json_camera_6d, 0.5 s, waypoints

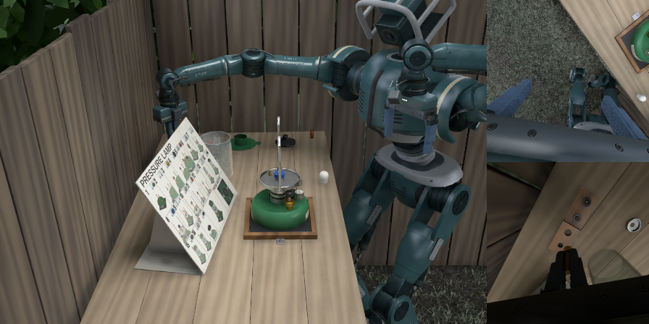R -242 -84 1842, 3 89 45, 71 -34 62, 8. L 394 -54 1289, 4 89 45, -55 -36 75, 110. Base. Camera 881, -4 -89 -45
{"right": {"position": [-0.242, -0.084, 1.842], "rotation": [-0.703, -0.302, 0.644, 0.711, -0.335, 0.619], "gripper": 0.008}, "left": {"position": [0.394, -0.054, 1.289], "rotation": [-0.834, 0.280, -0.476, -0.550, -0.357, 0.755], "gripper": 0.110}, "base": [0.000, 0.000, 0.000]}

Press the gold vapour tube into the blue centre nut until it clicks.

{"right": {"position": [-0.180, -0.129, 1.749], "rotation": [-0.797, -0.245, 0.552, 0.603, -0.378, 0.703], "gripper": 0.000}, "left": {"position": [0.394, -0.055, 1.289], "rotation": [-0.834, 0.279, -0.476, -0.550, -0.357, 0.755], "gripper": 0.110}, "base": [0.000, 0.000, 0.000]}
